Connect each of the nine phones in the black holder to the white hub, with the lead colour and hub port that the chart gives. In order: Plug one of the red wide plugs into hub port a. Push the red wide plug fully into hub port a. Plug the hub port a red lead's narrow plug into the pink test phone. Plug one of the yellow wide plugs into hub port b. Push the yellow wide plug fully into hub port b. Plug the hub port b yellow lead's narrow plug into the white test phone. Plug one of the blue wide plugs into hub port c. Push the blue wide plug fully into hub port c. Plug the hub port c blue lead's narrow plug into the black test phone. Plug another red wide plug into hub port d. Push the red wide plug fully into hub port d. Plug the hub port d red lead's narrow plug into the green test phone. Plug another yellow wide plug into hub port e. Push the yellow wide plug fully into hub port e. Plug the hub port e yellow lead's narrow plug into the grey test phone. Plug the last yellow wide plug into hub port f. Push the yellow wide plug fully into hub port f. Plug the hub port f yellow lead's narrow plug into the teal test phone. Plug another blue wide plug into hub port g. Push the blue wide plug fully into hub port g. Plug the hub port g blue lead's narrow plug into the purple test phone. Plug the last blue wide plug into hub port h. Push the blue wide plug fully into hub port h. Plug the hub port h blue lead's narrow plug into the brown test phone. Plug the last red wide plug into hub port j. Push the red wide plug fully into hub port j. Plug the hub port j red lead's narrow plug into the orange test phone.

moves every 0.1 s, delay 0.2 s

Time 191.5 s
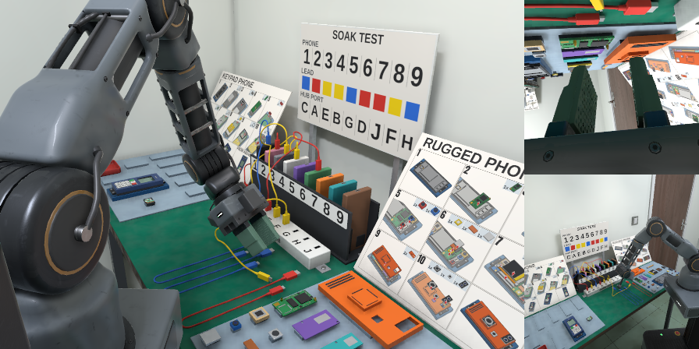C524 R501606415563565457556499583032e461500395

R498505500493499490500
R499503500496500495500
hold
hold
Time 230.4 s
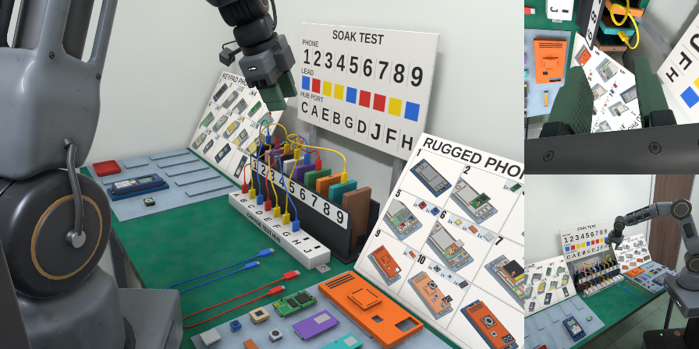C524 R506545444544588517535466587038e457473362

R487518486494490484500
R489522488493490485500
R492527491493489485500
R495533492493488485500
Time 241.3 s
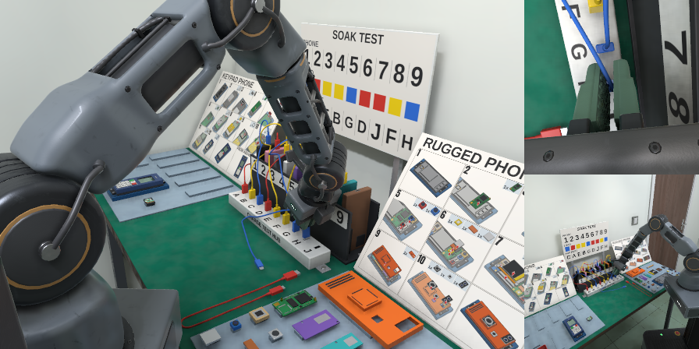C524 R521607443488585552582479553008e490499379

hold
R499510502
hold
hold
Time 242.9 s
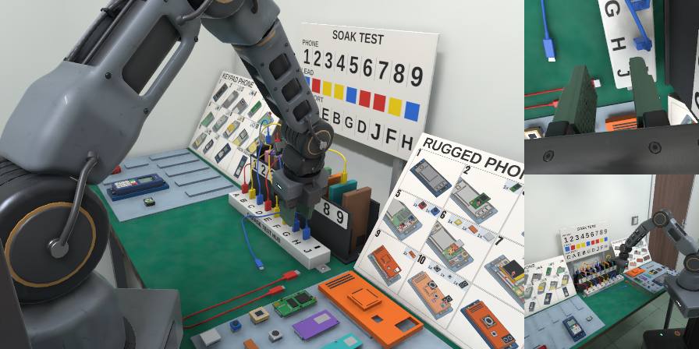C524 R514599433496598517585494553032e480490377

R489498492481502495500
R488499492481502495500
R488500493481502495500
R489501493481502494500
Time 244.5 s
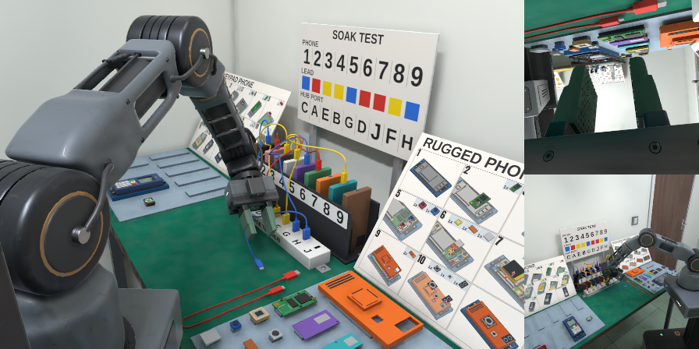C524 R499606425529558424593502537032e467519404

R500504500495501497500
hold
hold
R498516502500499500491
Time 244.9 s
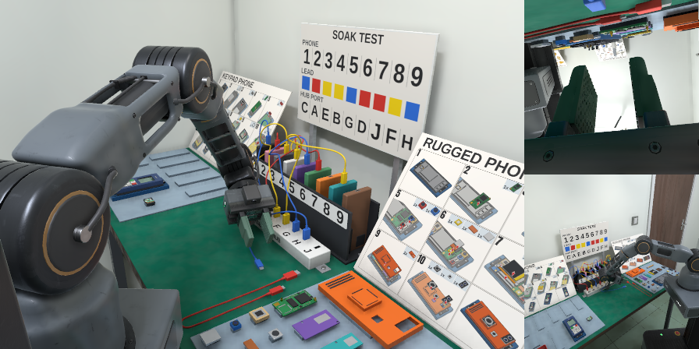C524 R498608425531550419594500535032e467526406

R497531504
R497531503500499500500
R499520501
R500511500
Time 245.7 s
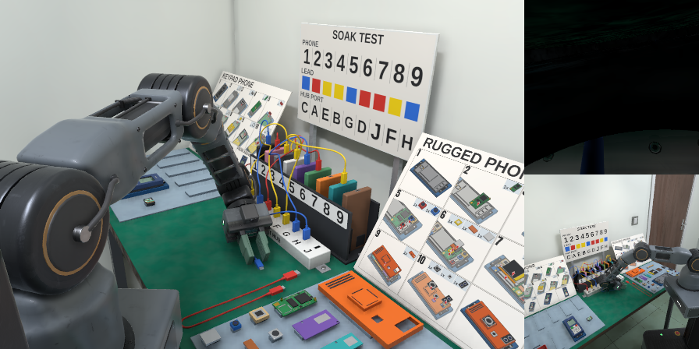C524 R497620426532549419593500536022e466536408

hold
hold
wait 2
R502492500
R502478499503499501500
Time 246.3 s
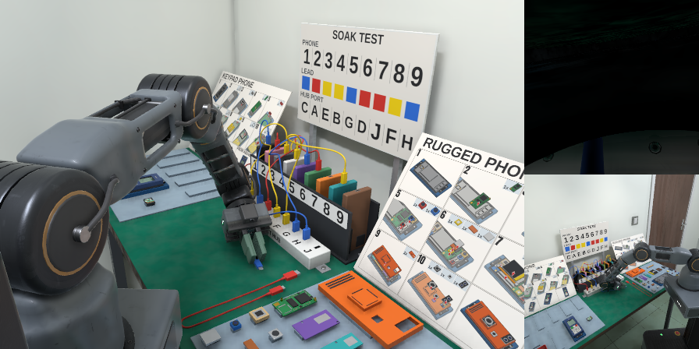C524 R497620426531549419593500536011e466536408

R502462498509499504500
R502453496514499507500
R503450495517498509500
R504450494517498509500
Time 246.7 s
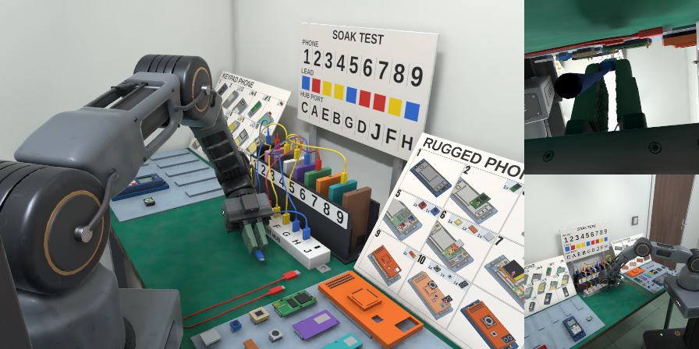C524 R498606426530560426593501538011e467518404

R505452494517498508500
R506453493517498508500
R507454492517498509500
R507455491517498509500
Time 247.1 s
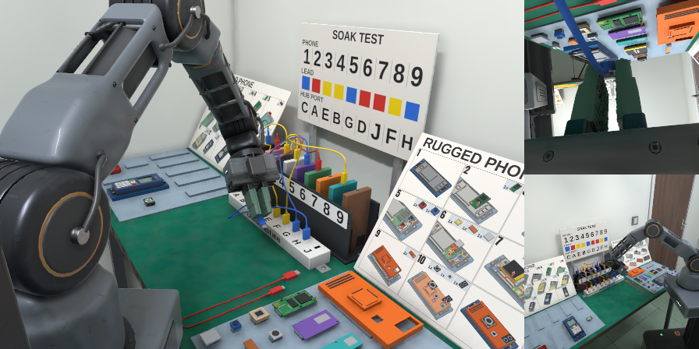C524 R500589423524578442591502541011e466493388

R510458492517499509500
R513461494517498509500
R518466497517498508500
R522471501518498508500
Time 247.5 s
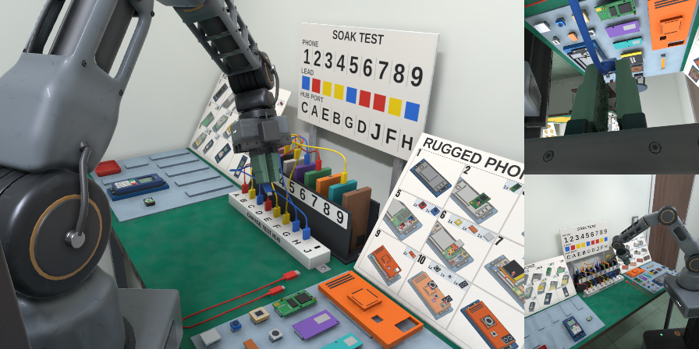C524 R503570420514592464590504544011e465479371

R526477504518498509500
R531481507517498509500
R535487511517498508500
R539492514517498508500
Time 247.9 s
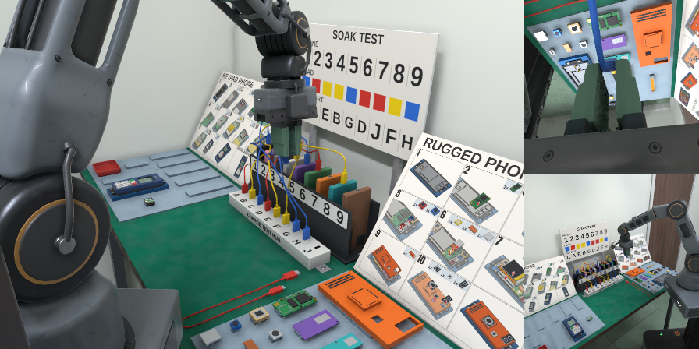C524 R513559421501599489588504548011e468476362

R542496517518498508500
R543500518518498508500
R540504518518498508500
R536507516517498508500
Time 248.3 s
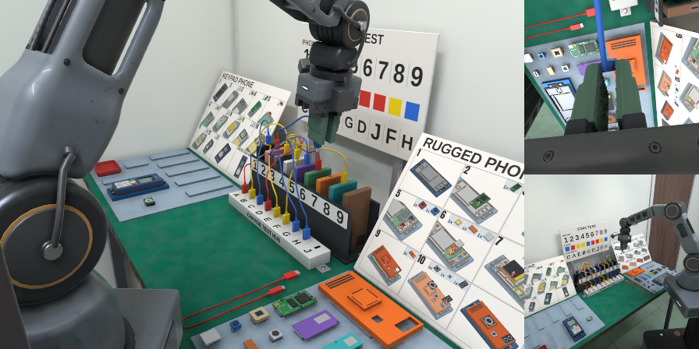C524 R530555427489598514586502551011e479482364

R535513517514499507500
R532521517510499505500
R520536514
R508547509
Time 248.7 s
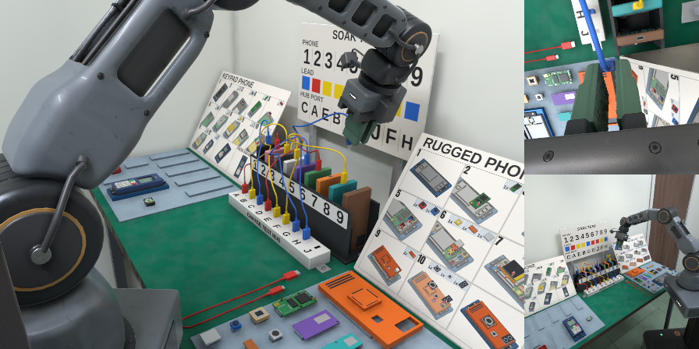C524 R545559435478591534584500554011e493493368

R500544505
R499534503
R499518501
hold
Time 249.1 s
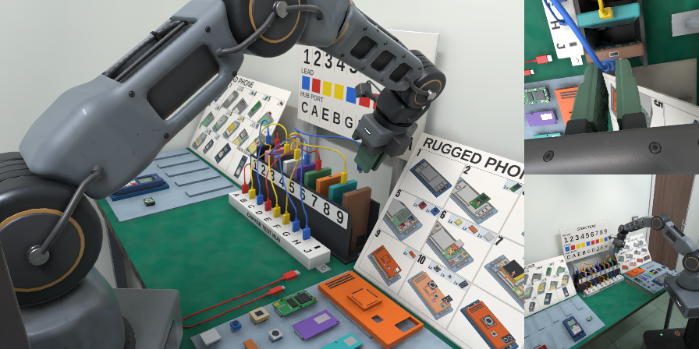C524 R549577438476590536584500554011e498501372

hold
hold
R500504500
R500507500
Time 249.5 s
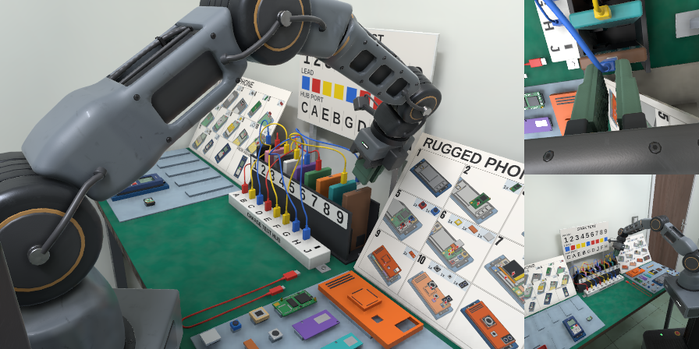C524 R549579438477590536584500554011e498502372

R500508500
R500506500501500500500
R500506500
R500506499
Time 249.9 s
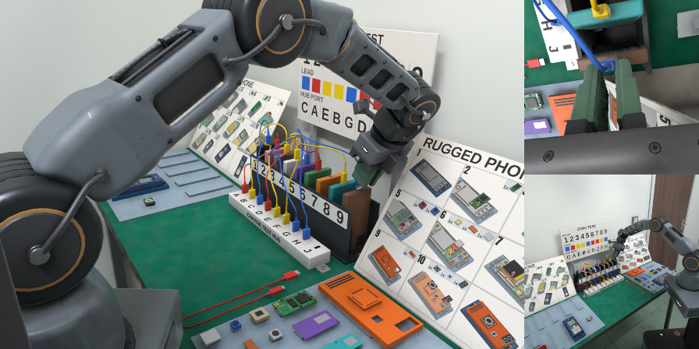C524 R549582438476590537584500554011e499503373

R498507499
R497508498
R499508500
R502509501
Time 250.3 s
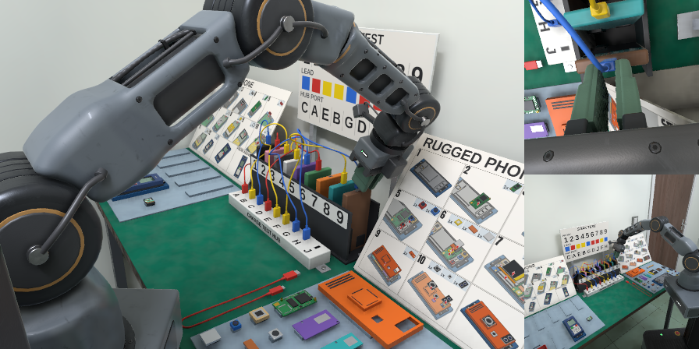C524 R548583438477590538584499554011e499503372

R501510501
R499511500
hold
hold
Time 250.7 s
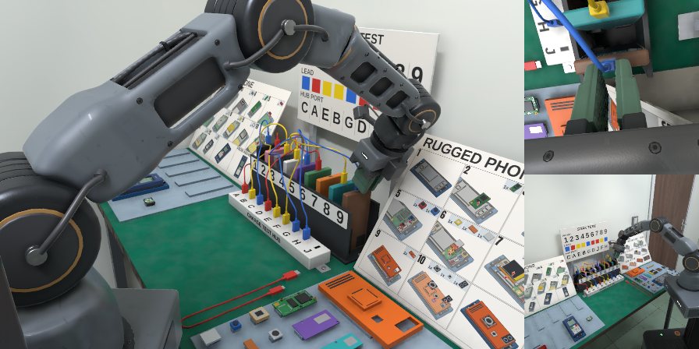C524 R549584438476589538584499554011e499504373

hold
R499505499
R500502499498500500513
R500501499
hold
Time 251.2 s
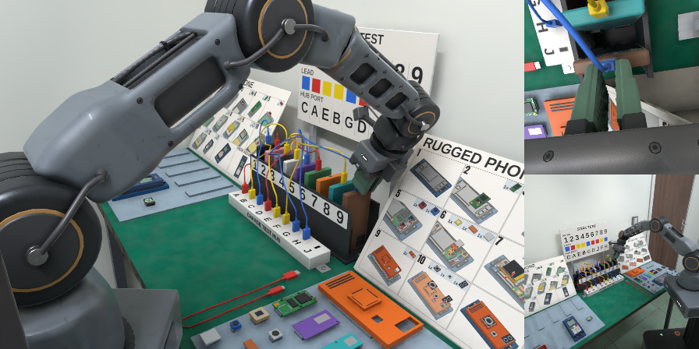C524 R549584438477589538584499554011e499504373

hold
hold
hold
R500498500
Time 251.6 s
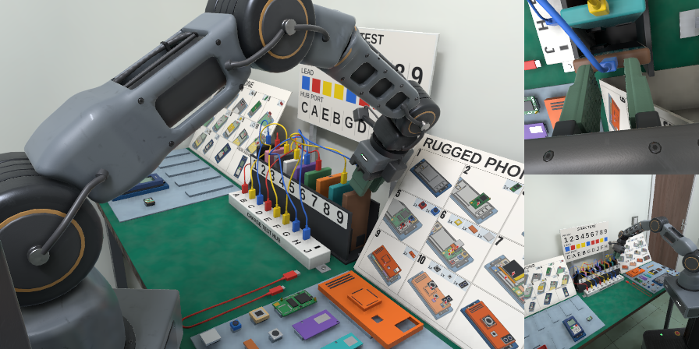C524 R549584438477590537584500554024e499504373

R501488498
R503476495500500500514
R503461491
R502451490
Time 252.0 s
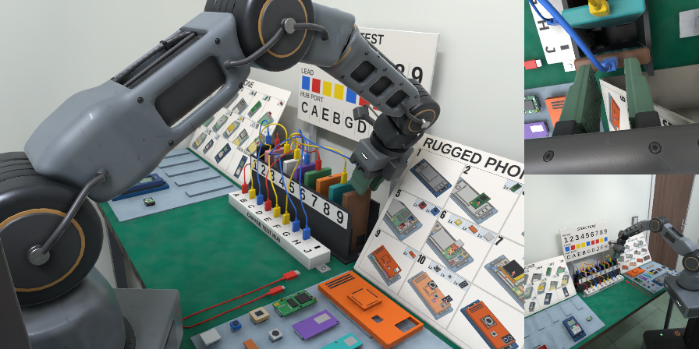C524 R549580437477590537584500554024e498502372

R498449488499499498500
R495455487498497494500
R493465488497495489500
R493473490496493485500
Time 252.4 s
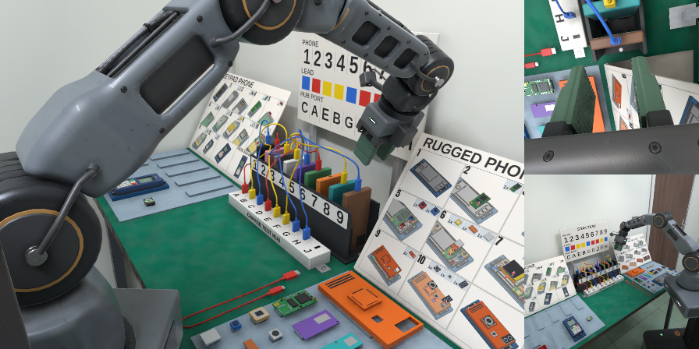C524 R549560432480591536583497555038e493492366

R492479491495492483500
R490481491495492483500
R487483490495493483500
R485485489495493482500
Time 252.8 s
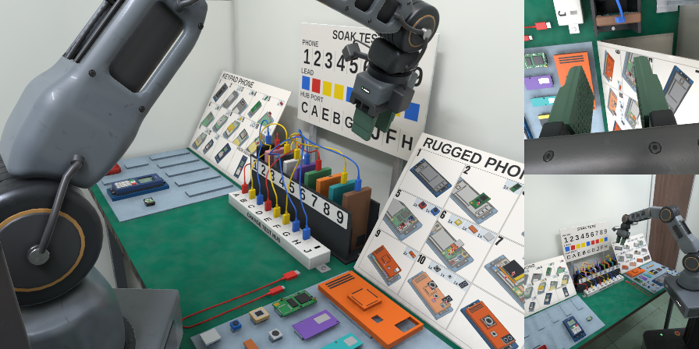C524 R546551429496595530576484563038e482482362

R484488488494492482500
R482490488494492483500
R479493488494492483500
R477496488494492483500
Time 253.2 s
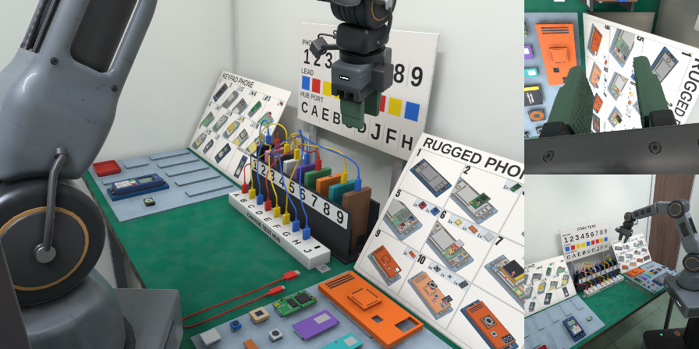C524 R540545424518596524562471573038e470474355

R476498488493492483500
R477501488493492483500
R478504489493492484500
R479506490493491484500
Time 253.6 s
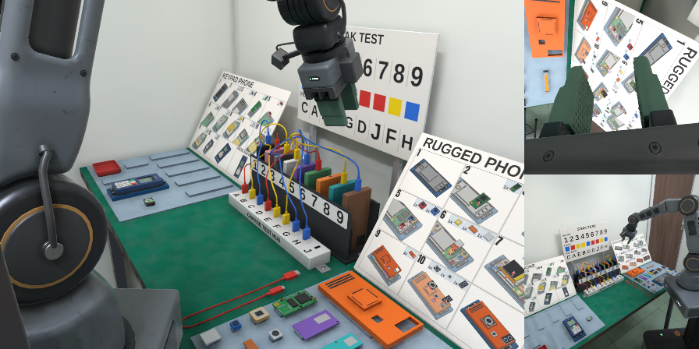C524 R530543418539590519544464582038e458469347

R480510492493491484500
R481513493493491484500
R484518494492491484500
R486522495492490485500
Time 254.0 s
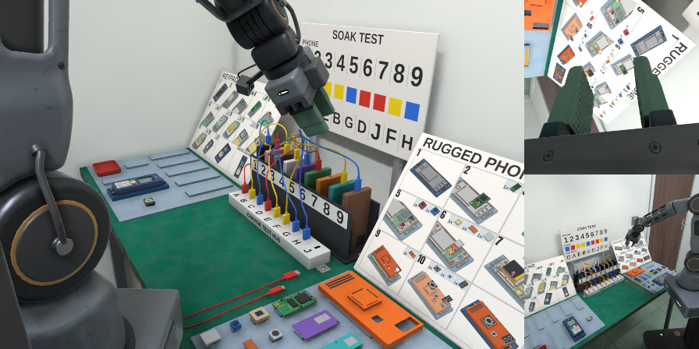C524 R521547414559579517522464591038e452468342

R489528497492490485500
R491533499492489485500
R494541503492488486500
R496547505493488487500
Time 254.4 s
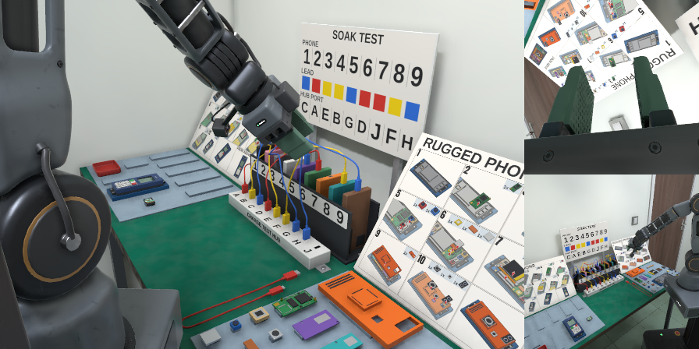C524 R515559412573566519500472596038e452468347

R498551506493487487500
R499551507494486488500
R500551507494484489500
R501550507494484489500
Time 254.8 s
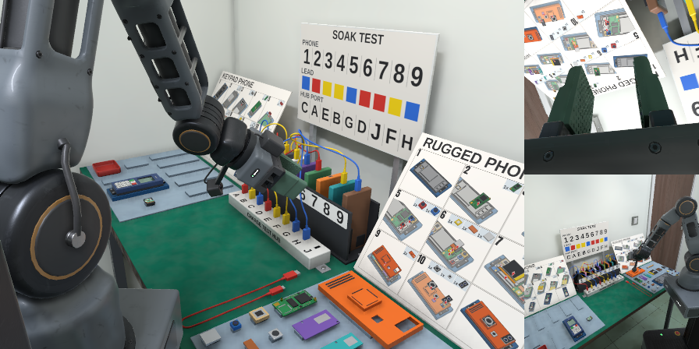C524 R514577414579555525481483597038e460476367

R502547506495483490500
R502543506496483491500
R503533504497486493500
R502522503498490495500
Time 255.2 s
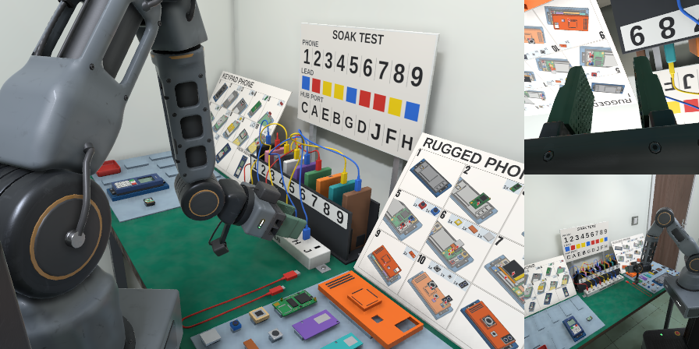C524 R515597417579546540457495590038e471493386

R501510501500494497500
R501503500500498499500
hold
hold
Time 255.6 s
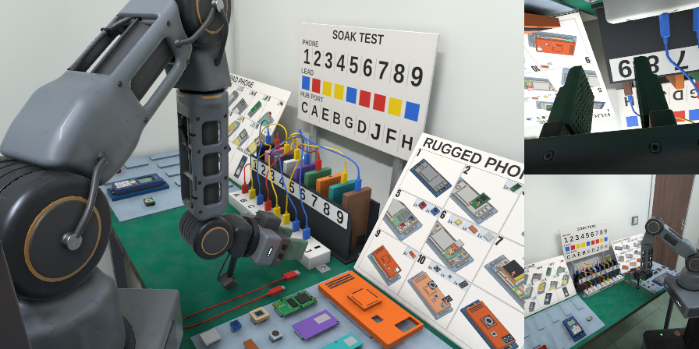C524 R515605418576542550446500584038e476500389

R496520499498500503488
R492538498496500507500
R494537499496500506500
R497523499498500503500
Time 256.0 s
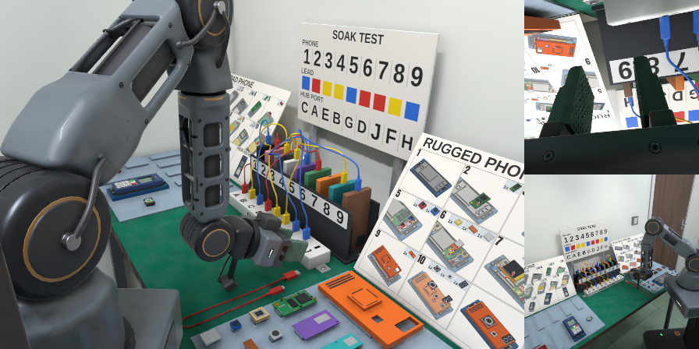C524 R514611417575545548446500584038e477505393

R499513499
R500508500
hold
hold
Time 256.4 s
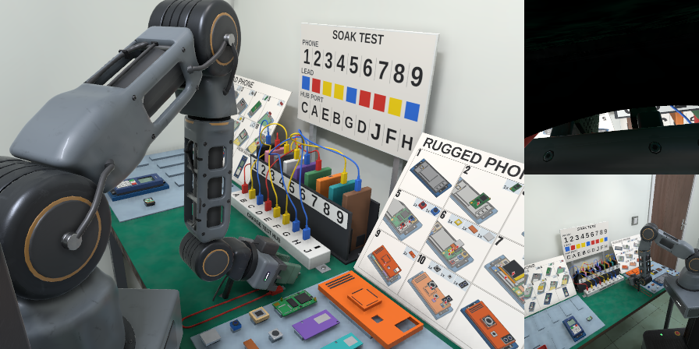C524 R513620417573549547446500584026e478510396

R500503501500500501474
hold
hold
hold
